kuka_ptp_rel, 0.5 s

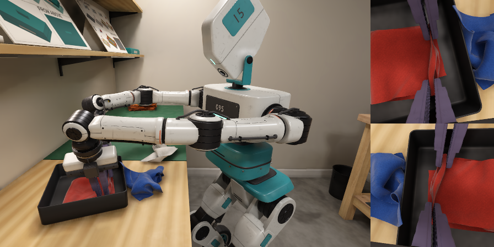R joints 92 26 -88 66 -70 81 -37, 563 -81 38, -6 39 -92, 97 -20 -15, 4. L joints 94 -2 -93 27 -68 92 -71, 594 19 34, -14 -25 -96, -98 20 9, 10. Torso joints 223. Base. Camera 631 612 443, -45 -84 -31, -88 47 2

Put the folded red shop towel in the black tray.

R: PTP_REL {A1 -0.44, A2 0.69, A3 -0.37, A4 1.74, A5 -1.39, A6 -1.95, A7 0.43}
R: GRIP(0.0)
L: PTP_REL {A1 -0.38, A2 2.96, A3 -0.11, A4 5.94, A5 -0.54, A6 -2.94, A7 2.25}
L: GRIP(4.9)
